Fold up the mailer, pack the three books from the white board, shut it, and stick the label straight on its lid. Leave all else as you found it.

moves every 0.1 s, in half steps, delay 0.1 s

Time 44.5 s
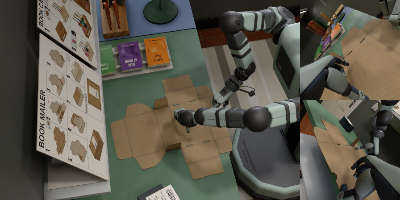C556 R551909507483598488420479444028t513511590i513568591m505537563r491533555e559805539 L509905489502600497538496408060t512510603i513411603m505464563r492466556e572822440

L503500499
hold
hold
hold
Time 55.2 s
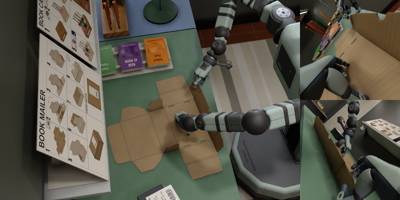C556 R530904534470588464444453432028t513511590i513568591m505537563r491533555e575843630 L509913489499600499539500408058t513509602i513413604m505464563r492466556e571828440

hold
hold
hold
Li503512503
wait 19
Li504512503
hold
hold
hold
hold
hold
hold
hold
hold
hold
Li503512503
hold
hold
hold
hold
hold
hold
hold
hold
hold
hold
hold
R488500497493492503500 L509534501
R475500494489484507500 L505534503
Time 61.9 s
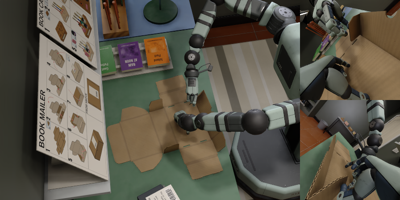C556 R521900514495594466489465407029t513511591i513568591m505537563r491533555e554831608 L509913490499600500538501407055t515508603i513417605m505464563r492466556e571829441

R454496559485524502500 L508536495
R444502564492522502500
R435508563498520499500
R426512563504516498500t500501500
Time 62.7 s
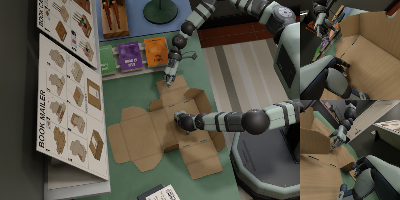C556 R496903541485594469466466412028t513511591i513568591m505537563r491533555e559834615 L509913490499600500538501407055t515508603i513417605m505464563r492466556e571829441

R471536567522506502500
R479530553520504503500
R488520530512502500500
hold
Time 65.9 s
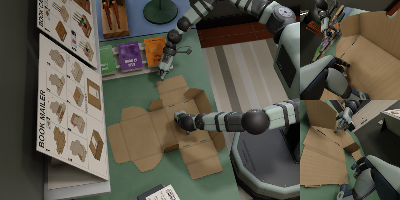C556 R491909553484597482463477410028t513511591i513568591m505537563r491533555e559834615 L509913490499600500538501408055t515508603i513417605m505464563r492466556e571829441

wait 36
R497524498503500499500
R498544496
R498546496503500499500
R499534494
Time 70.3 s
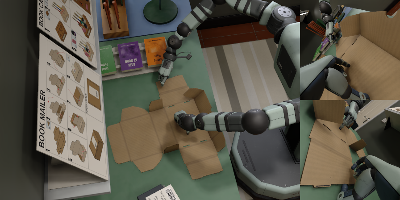C556 R492916551484597484463479409028t512511591i513568591m505537563r491533555e557837612 L509913490499600500538501408055t515508603i513417605m505464563r492466556e571829441

R506506483488498504500 L505536503
R504504486476498509500t504501500 L505536503t500499500i500507501
R504504490470500510500 L505538503t498502501
R504504490468500511500t506503499 L503538502t498503501i500503501
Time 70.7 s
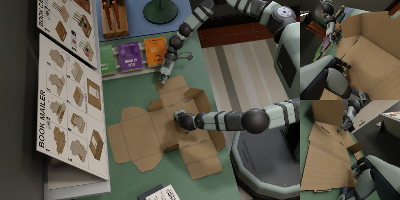C556 R492915550480595475464469412031t509509591i513568591m505537563r491533555e558839614 L508913491498600501538502408051t515506603i513423606m505464563r492466556e570829441

R504504490465498511500t507503499 L503538502t498503500
R504504490467498512500t508504499 L504540500t499502500i500499500
R505506489476498509500 L506540499i501496499
Rt508504499 Li501493499
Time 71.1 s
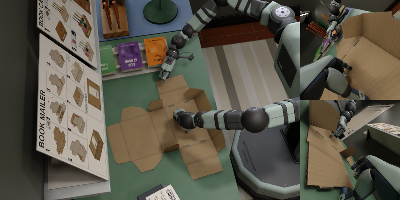C556 R492913551471585455468447421030t510510591i513568591m505537563r491533555e562847618 L508912493498600501538501408053t512511603i513428607m505464563r492466556e570830442

Rt509504498 Li500491498
Li500490498
Rt509505498 Li500490498
R503514480t510504498
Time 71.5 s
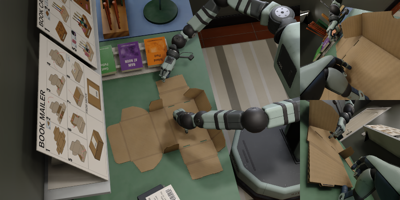C556 R492912551471584455469447421029t511510591i513568591m505537563r491533555e562847618 L508912492499600501538501408053t512510603i513426606m505464563r492466556e570830442

Li500490499
hold
hold
hold
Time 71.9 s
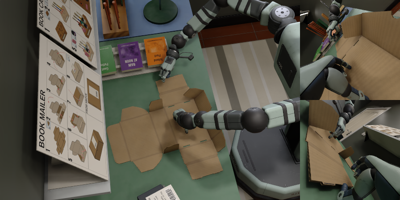C556 R492912551471584454469447421027t513512590i513568591m505537563r491533555e562847618 L508912492499600501538501408053t512510603i513425606m505464563r492466556e570830442

hold
R505510484493498500500 Li501490499
R503504488487498502500t508501499
R504500490485498502500
R504496490485498502500t507500499
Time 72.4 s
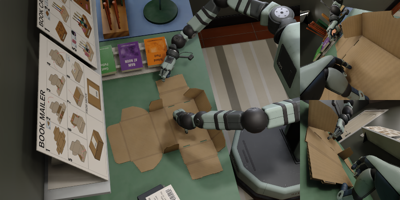C556 R492912551470581450470442424027t514513590i513568591m505537563r491533555e562849619 L508912492499600501538501408054t512510603i514425606m505464563r492466556e570830442

R504496490485498502500 Li499489498
R504494490483498504500t506499499
R505492491485498505500t505499499 Li499488498
R505492491486498503500
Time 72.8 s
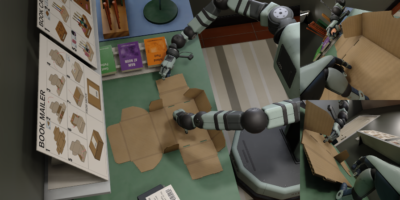C556 R492909551468575442473434430028t515512590i513568591m505537563r491533555e563852619 L508912492499600501538501408054t512510603i514425606m505464563r492466556e570830442

R505494491487498502500
R505494491487498502500t504499499 Li498488497
R505494491487498502500 Li498488497
R505494491489498503500t504498499 Li498487497
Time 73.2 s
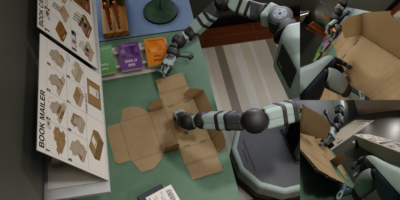C556 R492906551467569436476428435028t514512590i513568591m505537563r491533555e564855619 L508913492499600501538501408054t512511603i514424606m505464563r492466556e570830442

R502494492490498501500t504498499 Li498488498
R502494492491498499500
R504494490493498500500t503498499 Li498487497
R504496490496498500500
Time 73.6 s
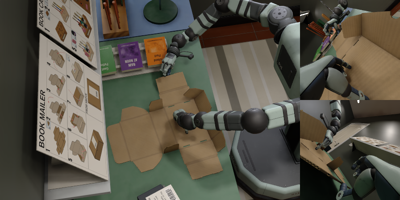C556 R493904550467566432478425438028t515512590i513568591m505537563r491533555e564856619 L508912492499600501538501407054t512511603i513424607m505464563r492466556e570830442

R502498492496498500500
Rt503498499 Li499486496
Rt502498499
Li499488497
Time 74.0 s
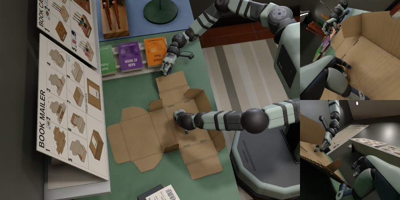C556 R493903549468564430478423439029t516510591i513568591m505537563r491533555e564857619 L508913492499600501538501407055t512511603i513422605m505464563r492466556e570830442

R496504500t499499499 Li499491499
Li499493500
Rt498500499 Li499494500
R497504501t498500499 Li500492498
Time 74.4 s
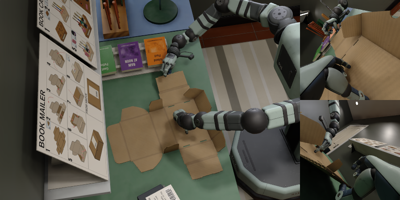C556 R493903549468564430478423440030t516510591i513568591m505537563r491533555e564857619 L508913492499600501538501408055t512511603i513422606m505464563r492466556e570830442

Rt498500499
Rt498500499 Li500491498
Li500492499
Li499494500
Rt499500499 Li499493499
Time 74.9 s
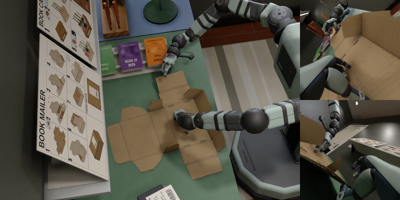C556 R493903549468564430478423440029t513511590i513568591m505537563r491533555e564857619 L508913492499600501538501408056t513511603i513422606m505464563r492466556e570830442

Li500493498
Li500492498
hold
Li500493499
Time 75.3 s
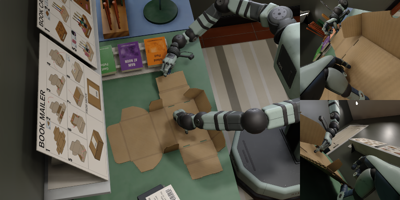C556 R493903549468564430478423440029t513511590i513568591m505537563r491533555e564857619 L508913492499600501538501408056t513511603i513422605m505464563r492466556e570830442

Rt500499499
hold
Li500494499
hold
hold
Li500495500
hold
Li500496500
Li499495499
hold
Rt501499500 Li500494499
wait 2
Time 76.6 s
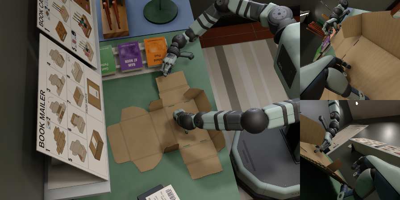C556 R493903549468564430478423440029t513511590i513568591m505537563r491533555e564857619 L508913492499600501538502408055t512511603i513423606m505464563r492466556e570830442

hold
Li500494499
hold
hold
hold
Rt500500499
Li500493499
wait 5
Rt499500500
hold
hold
hold
hold
Rt500501500 Li499493498
hold
R498498496501498498500t501501500
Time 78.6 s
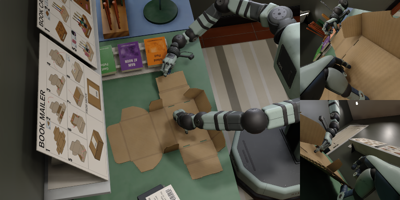C556 R493903549468564430478423440029t512511591i513568591m505537563r491533555e564857619 L508913492499600501538502408055t513511603i513422606m505464563r492466556e570830442

R500486488501496498500 Li499494499
R504474479501494498500 Li500495500
R506468471505492496500e501468510 Li500496500
R507462462509490494500t500500499
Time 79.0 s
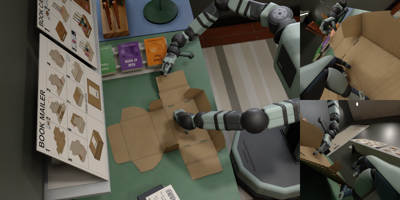C556 R494900547470565430479424439028t513511591i513568591m505537563r491533555e564854619 L508913492499600501538501408055t512511603i513422605m505464563r492466556e570830442

R509458454515488491500
R514458447521488489500
R514460443522488490500t501499499 Li500496500
R515462437522488490500
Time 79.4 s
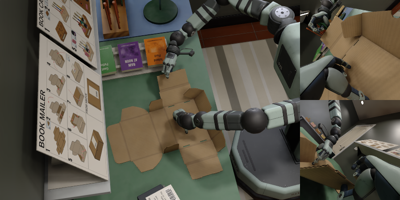C556 R497891538479573435480432430028t513512590i513568591m505537563r491533555e562844619 L508913492499600501538501408055t512511603i513423606m505464563r492466556e570830442

R516468432521490492500t501499500
R519476432516490493500
R520482430511490497500
R520490430507492500500
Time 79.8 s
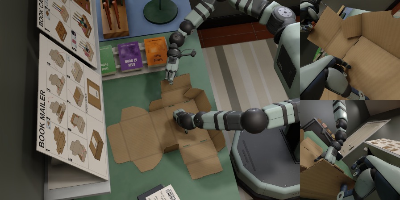C556 R501883523489584446484445418029t513511590i513568591m505537563r491533555e557832612 L508913492499600501538502408055t512511603i513423606m505464563r492466556e570830442

R518498433506492499500
R516506439504492498500e480496464
R515510441504492498500
R513510456503494499500
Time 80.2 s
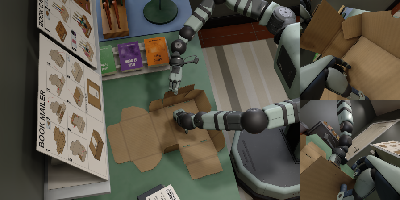C556 R506882509493586449488449415029t513511591i513568591m505537563r491533555e552831604 L508913492499600501538502408055t512511603i513423606m505464563r492466556e570830442

R505506480
R500504496
hold
R497504501
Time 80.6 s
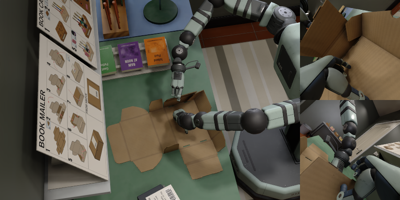C556 R507883505494586450490450414029t513511591i513568591m505537563r491533555e551831602 L508913492499600501538502408055t512511603i513423606m505464563r492466556e570830442

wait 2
R495506504t499500500
hold
Li501496500
hold
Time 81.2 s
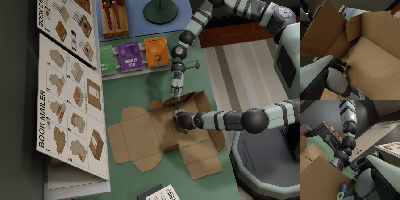C556 R507883505494586450490450414029t513511590i513568591m505537563r491533555e551831602 L508913492499600501538502408055t512511603i513423606m505464563r492466556e570830442

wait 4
Rt500501500 Li500495499
hold
hold
Li500495499
Rt501500500
hold
Li500496500
hold
hold
Rt501500499
hold
R497504501
Rt500499500
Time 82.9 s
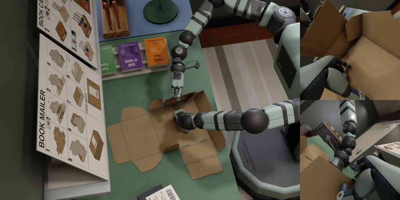C556 R507883505494586450490450414029t513511590i513568591m505537563r491533555e551831602 L508913492499600501538502408055t512511603i513422606m505464563r492466556e570830442

hold
Li499495499
hold
Rt499499500
Li500495499
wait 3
Lt501500500i500496500
hold
Rt500500499
hold
Rt501501499
hold
hold
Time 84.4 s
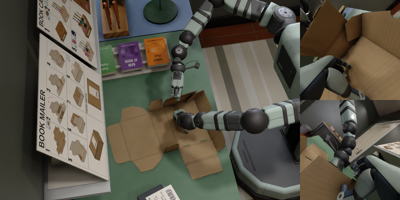C556 R507883505494586450490450414028t513512590i513568591m505537563r491533555e551831602 L508913492499600501538502408055t513511603i513423606m505464563r492466556e570830442

hold
Rt500499500 Li500495499
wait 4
Lt500499500i500496500
hold
hold
hold
Lt500501500
Rt500498500i500501500 L507536500t500495501i500497500
R492494516503502499500t499494503i500504503 L508516495t500491499i500501495
R488478539508502498500t501488507i500506506 L508488486t500487495i500504490
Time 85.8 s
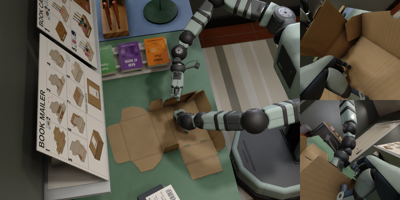C556 R506883506494587451489451414031t513509591i513569592m505537563r491533555e551830602 L508913492500600500538501408052t513506604i513420605m505464563r492466556e570829442

R487462548515500498500t501483510i500510510 L512456477496494500500t500487489i500510486
R495452542520496498500t500485510i500511511 L517428468506488506500t500488488i500508489
R505456515524492499500t498491506i500511507 L525434459514482511500t500496494i500502495
R508474486529488499500t500496502i500508502 L527454456519478514500t500496496i500502499e551484417
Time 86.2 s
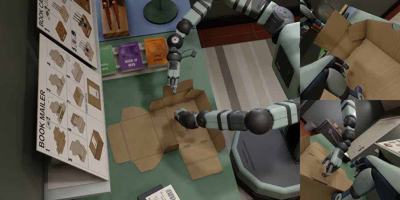C556 R504874515496593463491463408058t512490603i513585605m505537563r491533555e554820604 L511901486496600504545505411031t513491592i513431592m505464563r492466556e576820432

R507502462533484499500t500499500i500504499 L527466456524476515500t500494499i501507498m500500499r500500499e558498414
R507530450533484499500i500502499 L526468457526476516500t500500499i500500499r500501500
R509544447532484501500 L529470461526476516500t500500499i500499500r500501500
R513548449532486501500 L535474463523474516500
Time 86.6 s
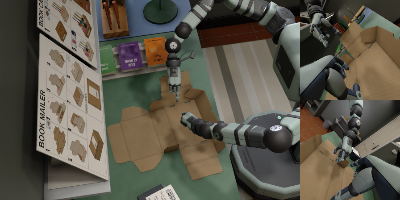C556 R505878507500599486502486401059t513489603i513586605m505537563r491533555e550813587 L516894477483597520559526423029t513489591i513433591m505464562r492467555e590820415

R513560449528486501500 L551484466520474517500m500500501
R513576449523488500500 L572496471520474517500r500499500
R512588458515492502500 L590510480517474518500
R509592470506498501500 L602520487514474516500
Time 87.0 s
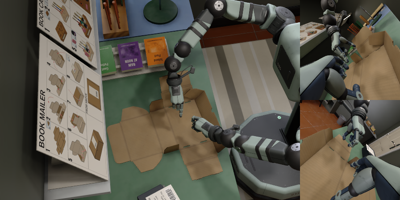C556 R507893497500600504511504401059t513489603i513585605m505537563r491533555e547817568 L530892471466590528568544441029t513489591i513432591m505464563r492466555e607826400

R505582484e487554476 L606526492512476515500
R503578495e489552484 L605530494511478516500
R503570499e492544486 L586538490513480517500
R502560501e495540490 L559548485513482520500
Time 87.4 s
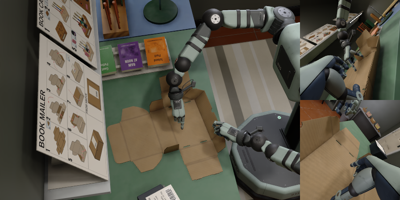C556 R508910494500600504510504401059t513489603i513585605m505537563r491533555e544828564 L550897468451582530570557457029t513489591i513432591m505464563r492466555e626840393

R501552503e496534491 L521556485512488519500
R501546503 L487554487508494517500
R501540506i500504499 L477536495
Ri500504498
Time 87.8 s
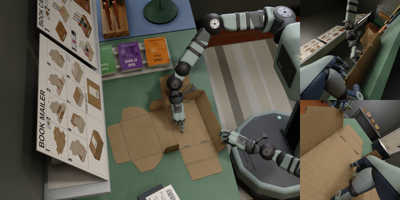C556 R508914494499600501511501401060t513489603i513586605m505537563r491533555e544832563 L551906466441574532566567465029t513489591i513432591m505464563r492466555e622848394

Ri500504498 L494508499500500500500
Rt500501500i500505498 L494508499
hold
Rt500502501i499506498
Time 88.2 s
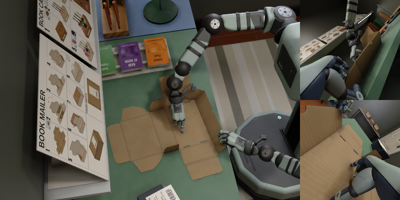C556 R507914494499600500511500401061t513488603i514586605m505537563r491533555e544833563 L551907466441574532565567465029t513489591i513432591m505463563r492466555e620850395

hold
Ri499506497 Lm499500500
Rt499502501
R503536502i499505498 L490500496
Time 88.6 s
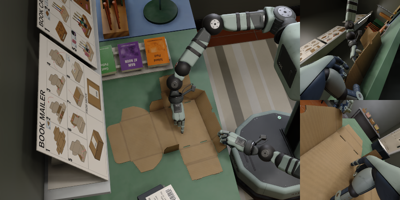C556 R507914494499600501511501401062t513488603i513590603m505537563r491533555e544833563 L551907466441574532565567465029t513489591i513432591m505464563r492466555e620850395

R502534504t499504501 L472490492498504496500
R501534503 L451478488495510490500m501500500e503456495
R501532503i499500500 L434474492492516486500e489444498
Rt498506502i499499500e501508491 L427474500491522485500e470444507
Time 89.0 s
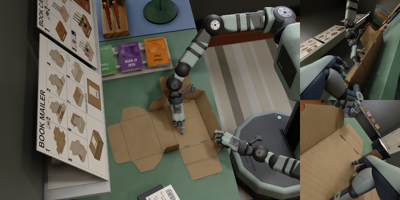C556 R507914494499600502511502401065t514487602i513593602m505537563r491533555e544833562 L542903464447578533567562459029t513489591i513432591m505464563r492466555e619843395

L431478516487526483500
Rt497507502i499498501 L443484535485528479500
Rt497508502i499497501 L460490553484528481500
L476496565481528481500t500499500
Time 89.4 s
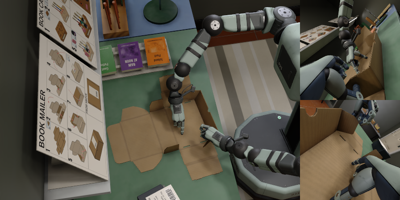C556 R507914493499600501511501401065t514487602i513592602m505537563r491533555e544833562 L531899469463587533565550442029t513490591i513432591m506463563r492466555e609834398

Rt496509502i499496501 L492506566481528481500t500499500
L503512560481528481500
Rt496510503i499495502 L515520556480526483500
Rt496511503i499494502 L524526552481526486500t500499500
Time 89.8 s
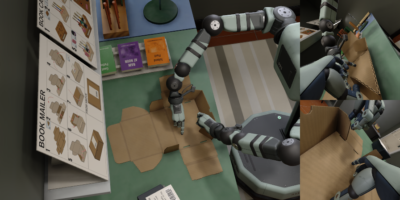C556 R507914493499600501511502401065t514487602i513592602m505537563r491533555e544833562 L532901483483595525555530422029t513489591i513432591m506463563r492466555e593824411

Ri499493502 L531532545483524490500
Rt496511502 L524526529488516493500
Rt496512503i499492503 L498504499500500500500e505498496
L477484469510488506500e527506472
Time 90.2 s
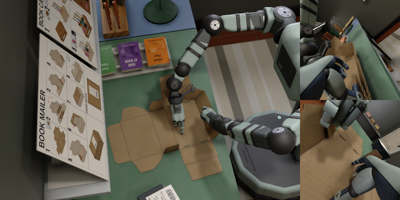C556 R507914493499600501511502401065t513487602i513592602m505537563r491533555e544833562 L536904489489598518547521414028t512488591i513432591m506463563r492466555e588822416

Rt496513503i500490503 L469478448515478509500e542510458
Rt496512503i500490503 L473480441519474512500
Rt495512502i499489502 L484486438518474513500t501501500
Rt495511502i499488503 L492490436516476512500
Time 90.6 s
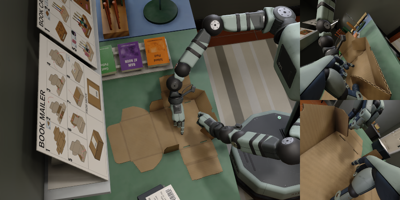C556 R507914493499600501510501401065t513487602i513592603m505537563r491533555e544833562 L531899478478594527559535427028t513488591i513432591m506463563r492466555e598826406

Ri500487503 L493496428513480510500
Rt495511502i500485504 L486502416506484506500
Rt495510502i500483505 L477510411500492500500
Rt495509501 L470514411496498495500
